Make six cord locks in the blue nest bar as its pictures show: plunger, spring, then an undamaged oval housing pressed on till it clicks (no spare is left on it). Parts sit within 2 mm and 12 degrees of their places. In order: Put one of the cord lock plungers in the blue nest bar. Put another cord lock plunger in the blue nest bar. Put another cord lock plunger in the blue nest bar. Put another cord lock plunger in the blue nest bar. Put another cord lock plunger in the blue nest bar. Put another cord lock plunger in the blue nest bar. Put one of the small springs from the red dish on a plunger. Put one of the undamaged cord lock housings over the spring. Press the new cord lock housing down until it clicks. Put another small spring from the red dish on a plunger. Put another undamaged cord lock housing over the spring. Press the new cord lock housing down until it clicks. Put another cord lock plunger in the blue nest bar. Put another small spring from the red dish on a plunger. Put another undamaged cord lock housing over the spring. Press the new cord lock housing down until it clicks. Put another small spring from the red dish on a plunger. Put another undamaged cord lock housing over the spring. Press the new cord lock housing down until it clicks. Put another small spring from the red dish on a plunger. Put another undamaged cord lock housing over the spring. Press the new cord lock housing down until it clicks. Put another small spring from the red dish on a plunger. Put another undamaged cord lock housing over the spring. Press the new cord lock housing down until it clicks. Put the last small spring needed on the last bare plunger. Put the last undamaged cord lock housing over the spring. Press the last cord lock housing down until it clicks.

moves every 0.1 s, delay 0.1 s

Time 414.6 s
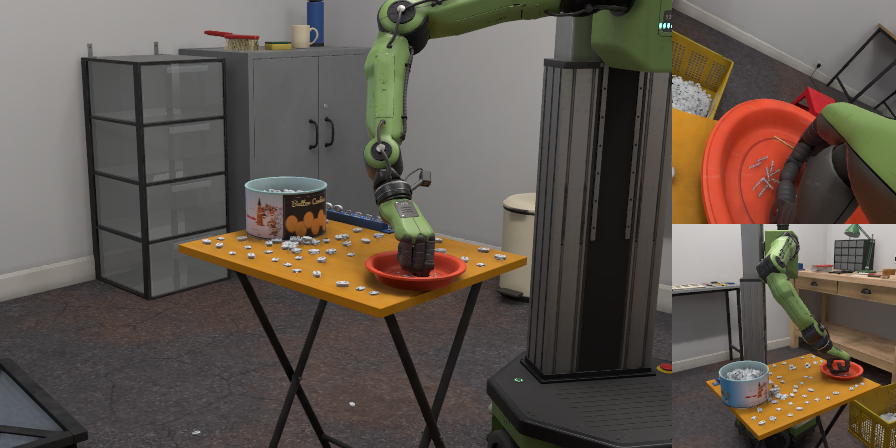C513 R535610602503600493534493406000t518539605i519551607m507544568r490541560e532506670

R500500500
hold
hold
Rm500500499r500501499
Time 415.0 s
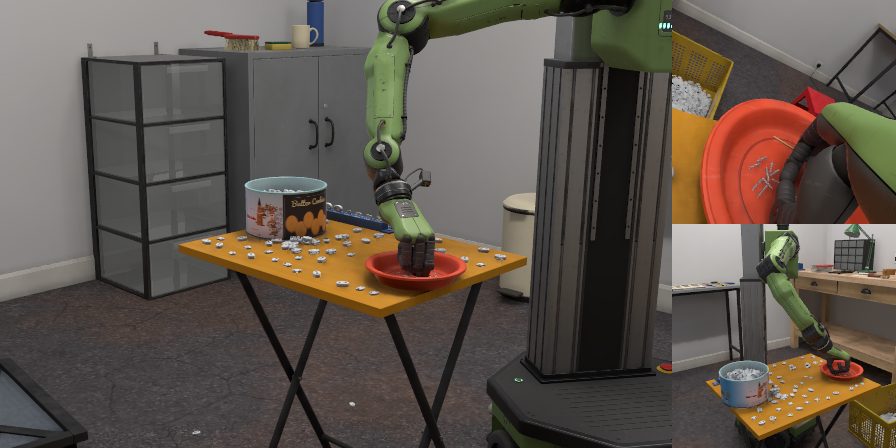C513 R535610602502600493534493406000t518539605i519551607m507544568r490541560e532506670

Rt500501500i500499500r500501500
Rt500499500i500501500m500500501r500499500
Rt500498500i500502500m500500501r500499501
Rt500496500i500504500
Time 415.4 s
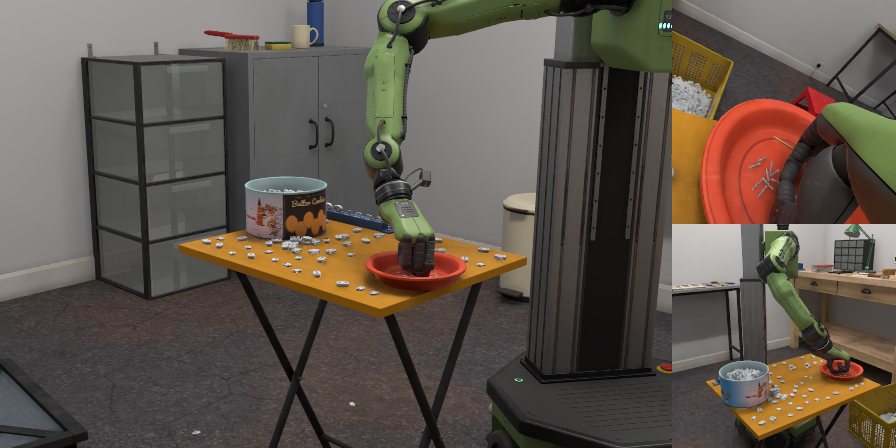C513 R535610602503600493534493406000t518539605i519552607m507544568r490541560e532506670

Rt500495502i499505500
Rt500493502i499507501m500500502r500500502
Rt500493502m500500504r500500504
Rt500493502m500499504r500500504
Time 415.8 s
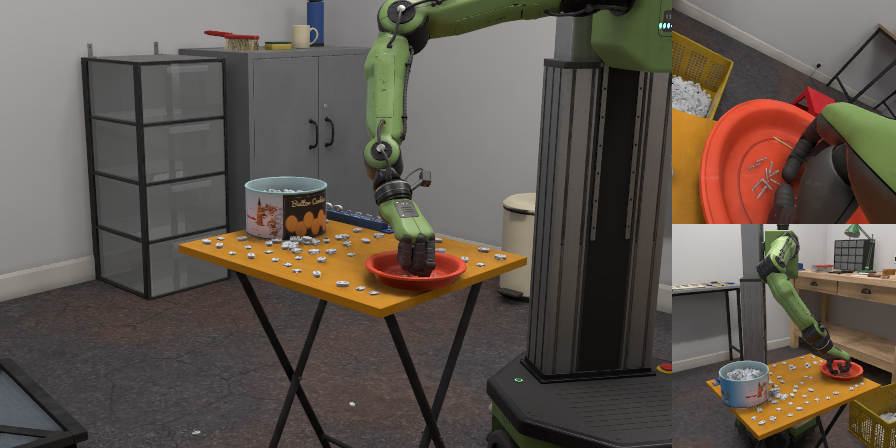C513 R535610602502600493534493406002t517534605i518558607m507544569r490540561e532506670

R500500501t500494502m499500504r500500504
R500499502501499499500
R499499502
R498500500
